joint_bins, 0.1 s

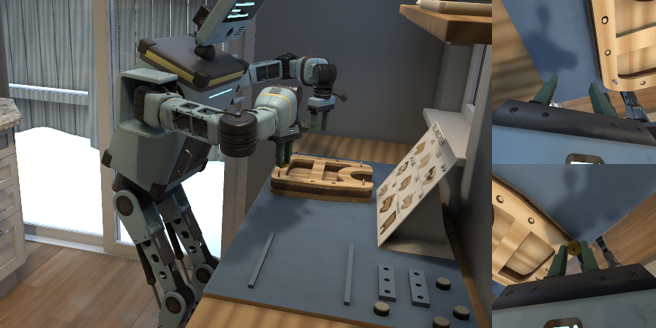R joints 108 22 -80 113 -90 100 112, 398 -49 134, 0 -1 -100, -37 -93 1, 27. L joints 125 69 -95 120 98 -94 -148, 408 330 155, 0 0 -100, -33 -94 0, 60. Torso joints 449. Base. Camera 844 -1481 638, -35 88 -33, 92 39 5

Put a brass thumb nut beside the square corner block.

129 121 125 128 128 126 136 1 127 128 128 128 128 128 128 139 129 128 128 128
